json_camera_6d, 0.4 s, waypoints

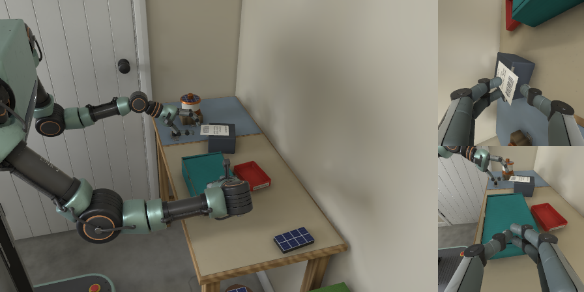R 5 112 1092, -17 -5 98, 98 -12 16, 0, tips 0 -6 146, 12 7 147, -12 8 147. L -100 -75 1418, 85 38 36, -50 79 35, 30, tips 0 24 145, 12 -23 147, -12 -23 147. Base. Camera 836, 4 -83 -56
{"right": {"position": [0.005, 0.112, 1.092], "rotation": [-0.108, -0.992, -0.073, 0.980, -0.118, 0.159], "gripper": 0.000, "thumb": [0.000, -0.006, 0.146], "index": [0.012, 0.007, 0.147], "middle": [-0.012, 0.008, 0.147]}, "left": {"position": [-0.100, -0.075, 1.418], "rotation": [0.153, 0.474, -0.867, -0.501, 0.794, 0.345], "gripper": 0.030, "thumb": [0.000, 0.024, 0.145], "index": [0.012, -0.023, 0.147], "middle": [-0.012, -0.023, 0.147]}, "base": [0.000, 0.000, 0.000]}

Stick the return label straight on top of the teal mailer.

{"right": {"position": [0.005, 0.112, 1.092], "rotation": [-0.108, -0.991, -0.073, 0.980, -0.118, 0.159], "gripper": 0.000, "thumb": [0.000, 0.024, 0.126], "index": [0.012, -0.017, 0.134], "middle": [-0.012, -0.016, 0.134]}, "left": {"position": [-0.117, -0.079, 1.443], "rotation": [0.079, 0.589, -0.804, -0.460, 0.737, 0.495], "gripper": 0.030, "thumb": [0.000, 0.024, 0.145], "index": [0.012, -0.023, 0.147], "middle": [-0.012, -0.023, 0.147]}, "base": [0.000, 0.000, 0.000]}
